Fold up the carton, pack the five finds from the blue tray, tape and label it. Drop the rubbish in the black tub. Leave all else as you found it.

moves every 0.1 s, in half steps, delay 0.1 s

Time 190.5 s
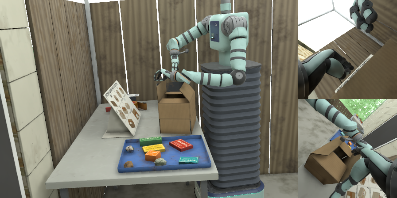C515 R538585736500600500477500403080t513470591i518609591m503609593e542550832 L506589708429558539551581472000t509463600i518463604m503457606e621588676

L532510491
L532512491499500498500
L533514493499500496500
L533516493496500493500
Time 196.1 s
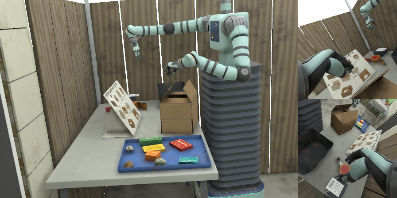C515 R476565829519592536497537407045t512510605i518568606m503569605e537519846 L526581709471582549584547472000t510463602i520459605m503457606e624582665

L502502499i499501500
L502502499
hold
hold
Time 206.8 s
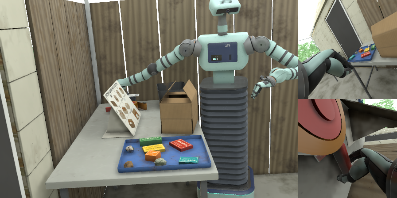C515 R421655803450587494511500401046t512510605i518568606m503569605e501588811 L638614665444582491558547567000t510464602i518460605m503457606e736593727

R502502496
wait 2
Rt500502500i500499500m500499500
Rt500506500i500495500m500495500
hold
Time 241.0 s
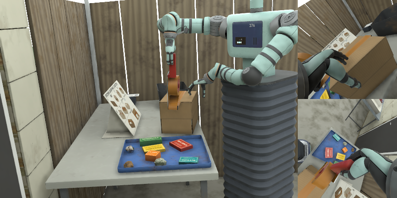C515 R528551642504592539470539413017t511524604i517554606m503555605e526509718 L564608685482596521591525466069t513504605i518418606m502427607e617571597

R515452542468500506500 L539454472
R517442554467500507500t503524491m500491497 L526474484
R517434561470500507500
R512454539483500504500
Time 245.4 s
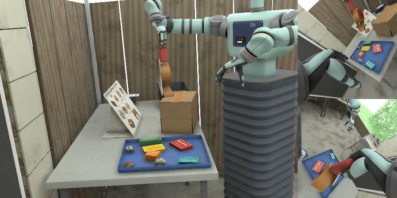C515 R516530637496599511525512404017t512524605i517553606m503554605e526511719 L578565541492599509592511463074t513504605i518418606m503418606e674518533

hold
hold
hold
B499497500
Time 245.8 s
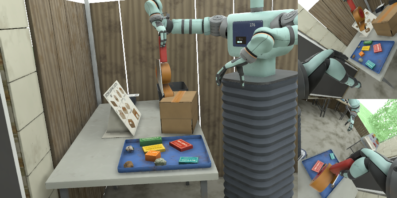C515 R516530637496599511525511404017t512524605i517553606m503554605e526511719 L578565541491599508593511464074t513504605i518418606m503418606e675518533

B496490498
B492480495
B487469493
B483460491
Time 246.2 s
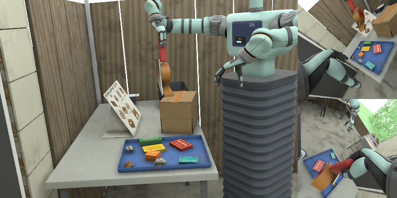C515 R516530641496599511524512404017t512524605i517553606m503554605e525511725 L576566545491599509592512463074t513504605i518418606m503418606e673518537

B480453489
B478447488
B477443488
B476442487
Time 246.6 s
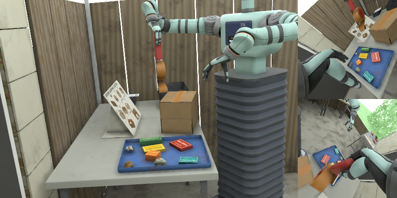C515 R510530669496599511521511403017t512524605i517553606m503554605e523511751 L568565571492599509591511460074t513504605i518418606m503418606e664518558

B476442487
B477444487
B478448488
B481455490
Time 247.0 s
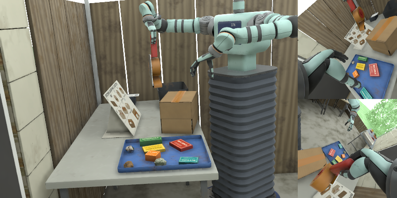C515 R505530701497599511517511402017t512524605i517553606m503554605e521511782 L558565601492599509589511457074t513504605i518418606m503418606e654518584

B485463492
B489472494
B493482496
L504504492 B497492498
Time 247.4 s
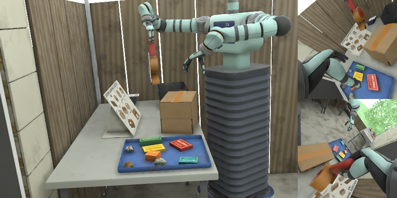C515 R502530725497599511515511402017t512524605i517553606m503554605e520511805 L553565623492599509588511454074t513504605i518418606m503418606e648518604

hold
hold
hold
hold
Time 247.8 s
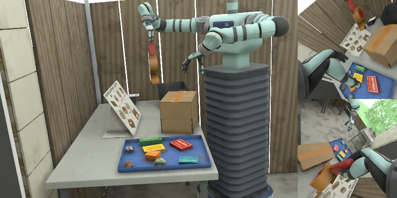C515 R502530724497599511514511402017t512524605i517553606m503554605e520511805 L552565623492599509588511454074t513504605i518418606m503418606e648518604

hold
hold
hold
hold
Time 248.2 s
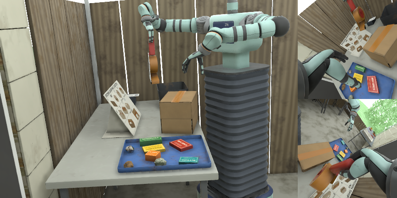C515 R502530725497599511514511402017t512524605i517553606m503554605e520511806 L552565623492599509588511454074t513504605i518418606m503418606e648518604

hold
hold
R503506503e501504502 L503508503e500518500
R503522503e500514503 L503524503e500542500
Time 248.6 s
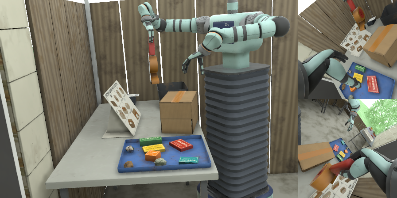C515 R502530725497599511514511402017t512524605i517553606m503554605e520511805 L552565623492599509588511454074t513504605i518418606m503418606e648518604

R501536502e500528503 L503538500e500560500
R502542499e500536503 L502546499e500564500
R503552500e497544503 L501556502e500568500
R503544500e498538501 L501546502e500556500
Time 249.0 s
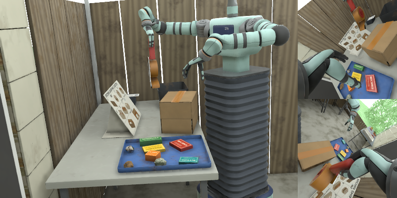C515 R501538725497599511514511402017t512524605i517553606m503554605e520517806 L552573623492599509588511454074t513504605i518418606m503418606e648530604

R504528502e497528500 L504530502500500500500e499540498
R503528503e497528500 L504530502e500540497
R503538503e496536501 L503540503e499550498
R503534500e496534501 L501538502e499548498
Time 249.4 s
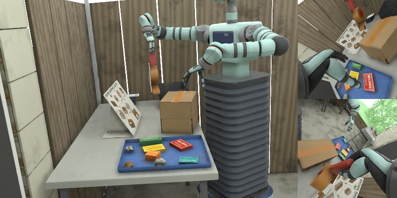C515 R501547725497599511514511402017t512524605i517553606m503554605e520525807 L553583623493599509588511454074t513504605i518418606m503418606e648541604

R503530500e497530500 L501532502e500544497
R504526502e496530501 L504528502e500542497
R505512503e497518500 L504514502e500532497
R504498502
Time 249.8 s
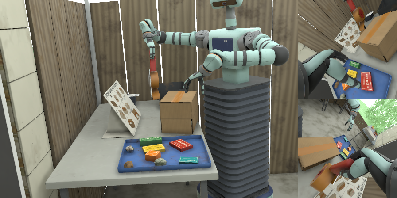C515 R501555725497599511514511402017t512524605i517553606m503554605e519533807 L552590623493599509588511454074t513504605i518418606m503418606e648551603

hold
hold
hold
hold
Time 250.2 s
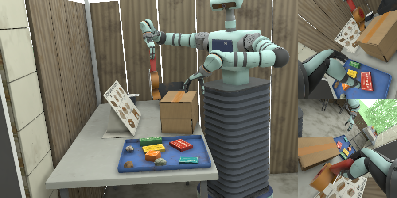C515 R502555725497599511514511402017t512524605i517553606m503554605e519533807 L553590623492599509588511454074t513504605i518418606m503418606e648553603

R501494502 L501498502
R504482502t502524491i500481492e503482500 L503484500e500492503
R505466503e506464500 L503466500498500501500e501478504
R505452503e506452500 L504454502e500466506
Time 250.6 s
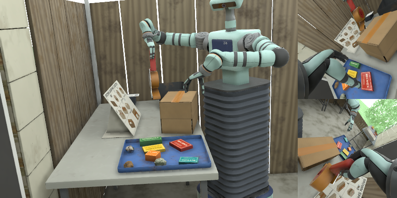C515 R502553725497599511514511402017t512524605i518553606m503554605e519532807 L552589623493599509588511454074t513504605i518418606m503418606e648552603

R504448502e505450496 L504450505e498462504
R501452502e505454496 L501456502e498462504
R500460500e503458497 L502464499e498466504
R500460500e504458499 L500464500e500464503
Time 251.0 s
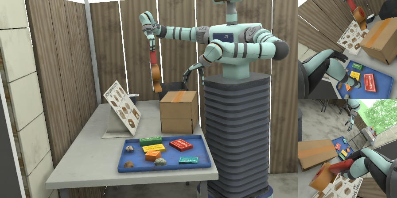C515 R502542725497599511514511402017t512524605i520552606m503554605e520521807 L553578623492599509588511454074t513504605i518418606m503418606e648544604

R503466500e503464500 L501468502e500468503
R504468502e502466499 L504468502e500470503
R503464500t504524492e502464499 L504466502e500468503
R501470502e502466499 L501472502e498472504
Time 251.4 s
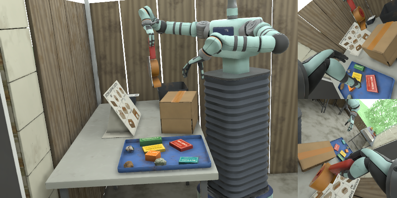C515 R502534725497599511514511402017t511524605i520552606m503554605e521512807 L553570623492599509588511454074t513504605i518418606m503418606e648536605

R501482502e501474502 L501484502e498482504
hold
L503504500
Rt504525491
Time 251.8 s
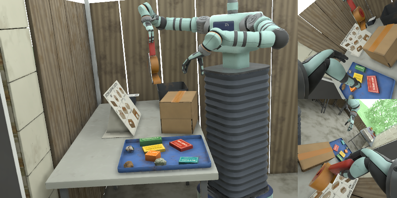C515 R502530725497599511514511402017t512523605i520552606m503554605e521507807 L552566623492599509588511454074t513504605i518418606m503418606e648532606

L503496500500500500500
hold
B501502499
L503500503 B503509495
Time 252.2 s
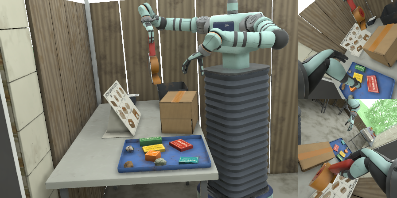C515 R502530725497599511514511402017t512523605i520552606m503554605e521507807 L552566623492599509588511454074t513504605i518418606m503418606e648532605

B506518490
B510528485
B514537481
B516544477
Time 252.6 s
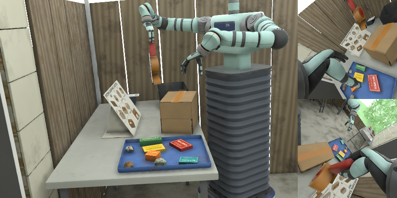C515 R503530721497599511511511401017t512523605i520552606m503554605e526507799 L550565617493599509586511451074t513504605i518418606m503418606e644532592

B518550473
Rt505525490 B521555470
B523559468
B523561467
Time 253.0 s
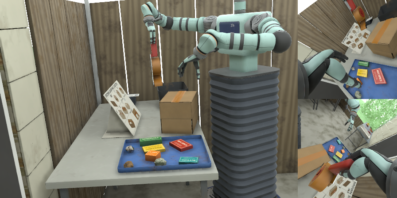C515 R505530708498599511503511401017t513523605i520552606m503554605e533507787 L544566601493599510582511444074t513504605i518418606m503418606e637532573

B523562467
Rt503524491i497481492 B523561467
B522558468
B521554471
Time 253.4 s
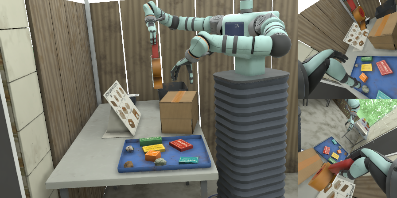C515 R506530691499599512493511401017t514523605i520552606m503554605e542507767 L534566581494599511576511436074t513504605i518418606m503418606e623532544

B518549474
B515542478
B512534482
B509525486
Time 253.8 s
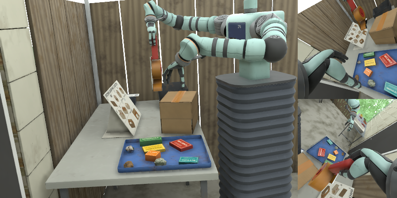C515 R505530677500599512485512402017t514523605i521552606m503554605e548507751 L524566565495599511571511430074t513504605i518418606m503418606e610532522

B506516491
hold
hold
hold
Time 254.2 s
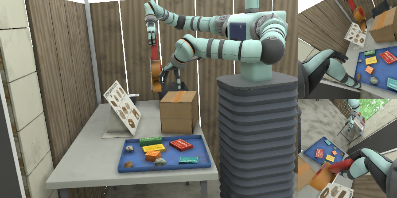C515 R505530673501599512482512402017t514523605i521552606m503554605e550507745 L521566560496599511569511428074t513504605i518418606m503418606e605532514

hold
hold
hold
R508504485501494502500 L508508522500498500500
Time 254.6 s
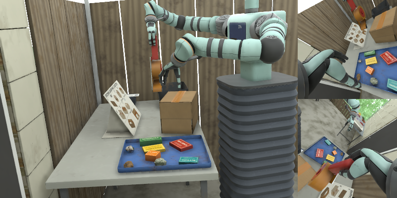C515 R505530674501599511482511402017t514523605i521552606m503554605e550507745 L521566561496599511569511428074t513504605i518418606m503418606e605532514

R515510474503490503500 L515514550500496497500
R519514466504486505500i496480491m501491496 L521518569500496497500
R522516458502482506500 L524522582500496497500
R525516455505482506500 L526526588503494497500
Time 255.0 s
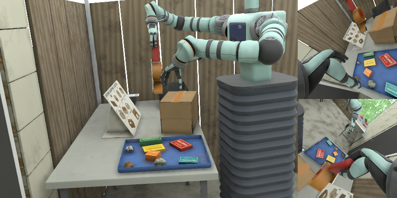C515 R507533669498599513489513401017t514523605i520552606m503554605e548509743 L523569570497599511571510430074t513504605i518418606m503418606e604533515

R524516457508484506500 L527526592503492497500
R524514457508484506500 L530526592503492497500
R523512459508486506500 L530526592503494497500
R524510464511488507500 L530528592502492499500
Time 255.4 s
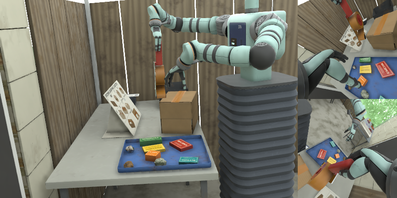C515 R511537659491598517501518402017t514523605i519552606m504553605e544510736 L529575590499599512575509434074t513504605i518418606m503418606e599538519

R523510465512492505500 L530528592502490499500e467552541
R521510466512494505500 L531528594503490500500
R521512469515496506500 L531528594503490500500
R521512469517500504500m500493497 L532528591504490502500
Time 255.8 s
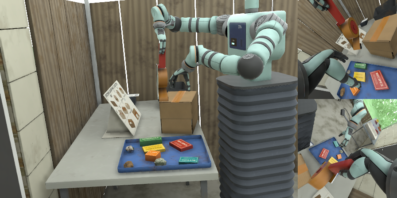C515 R516540650485595527507528404017t514523605i519552606m504553605e539508727 L536582614499599513580509440074t513504605i518418606m503418606e589552531

R520510471517502504500 L532528591504490502500
R518510472518506503500 L533528590503490503500
R518510475520508502500 L535528591503490503500
R516512476518510500500 L535528591504490505500
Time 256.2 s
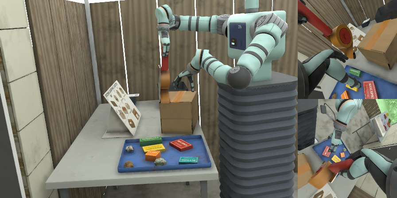C515 R519543645484591538505539408017t514523605i519552606m504553605e537505719 L542587631497599515584511446074t513504605i518418606m503418606e586562543

R514514476520514499500 L535528591504490505500
R514516476522516498500 L535528591504490505500
R512516477522516498500 L536530590505490506500
R510518478522518498500 L536528590505490506500
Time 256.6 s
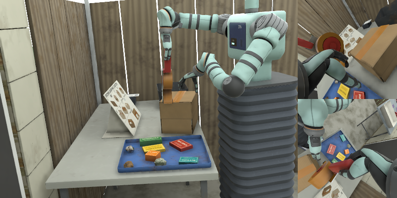C515 R522546640490584553496552415017t514523605i519552606m504553605e536501708 L549594652493598518587515454074t513504605i518418606m503418606e586574562

R509520479523520496500 L536528590505490506500
R507524481523520494500 L536530590504490507500e522524586
R505526481520520493500 L535528585504490507500e517512580
R503524485519520495500 L531524578505492506500e501498567
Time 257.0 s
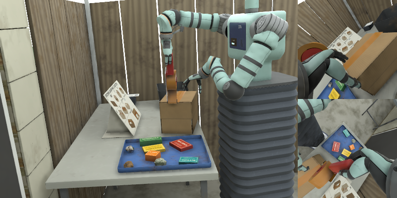C515 R523551636503575566487566426017t514523605i519553606m504554605e536499695 L556600672487597520590520461074t513504605i518418606m503418606e591582583

R503520487515516496500 L526520562504494505500e484484553
R502512493509508498500 L515512534e485486528
R503502497504502499500t501524491 L506504510
hold
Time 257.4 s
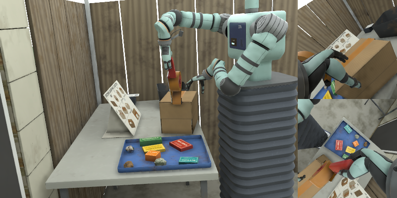C515 R524556633513568572481574435017t515523605i519553606m504554605e537499687 L561604686482596521591524467074t513504605i518418606m503418606e590580594

hold
R503498500503500500500
hold
R494498502 L503520500e492494496
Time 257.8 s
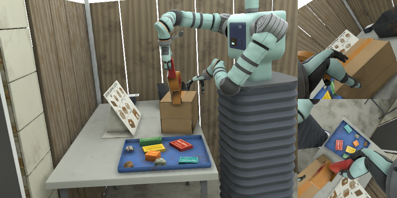C515 R524556633513567573481574435017t514523605i519553606m504554605e537499687 L561604686482596522591524466074t513504605i518418606m503418606e590580594

R482500507500500500500 L503552503e489494496
R481500508 L500562503e496498498
L500550500e502502499
R499512490509500498500 L503530500e502500499
